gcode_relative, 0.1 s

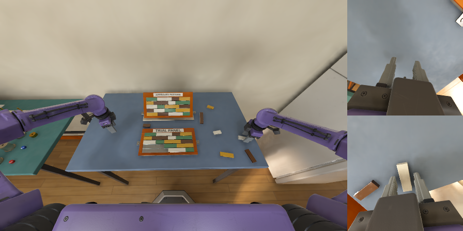R 462 -444 24, 0 0 -100, 97 -24 0, 40. L 499 364 74, 0 0 -100, -92 -38 0, 40. Base. Head 0 52. Camera 126 0 665, 62 0 -78, 0 -100 0

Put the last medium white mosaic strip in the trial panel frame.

T1 G91 G1 X0.3 Y0.0 Z-0.4
